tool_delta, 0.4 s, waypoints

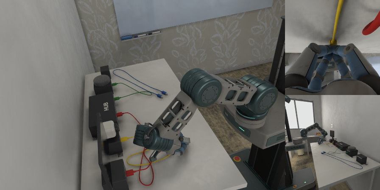R 81 745 667, 57 70 43, 4 -55 83, 2, tips 0 -10 158, 9 0 159, 0 11 159, -10 0 158. Base. Camera 778, -8 57 82, 99 13 0

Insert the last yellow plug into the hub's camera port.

R506507500507492488525t500484499i517500499m500515499r484500499 B500500500
